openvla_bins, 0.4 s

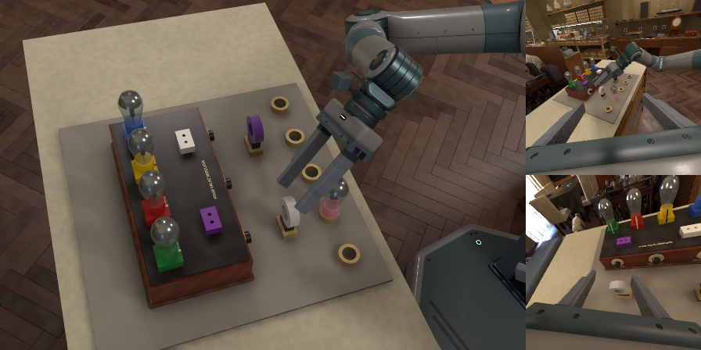R 55 29 981, -62 75 20, -32 -48 82, 78. L 385 87 765, -71 -28 64, 65 -59 47, 128. Camera 949, 8 -57 -82

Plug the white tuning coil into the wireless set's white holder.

129 128 129 128 128 127 154 128 128 128 128 128 128 255
